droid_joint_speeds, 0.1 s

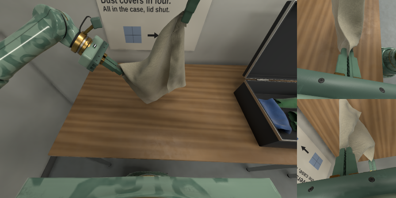R joints 120 30 -76 94 145 -123 33, 490 -98 435, 23 16 -96, -96 22 -20, 2. L joints 78 47 -61 103 136 -87 -19, 476 109 267, -5 -70 -71, -100 9 -1, 2. Torso joints 321. Base. Head 0 54. Camera 146 0 546, 58 0 -81, 0 -100 0

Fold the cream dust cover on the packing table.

[-0.13, 0.16, 0.07, 0.13, 0.04, 0.00, -0.19, 1.00, 0.47, 0.06, -0.14, 0.09, 0.02, -0.37, 0.52, 1.00, 0.000, 0.000, 0.000, 0.00, 0.00, 0.00]
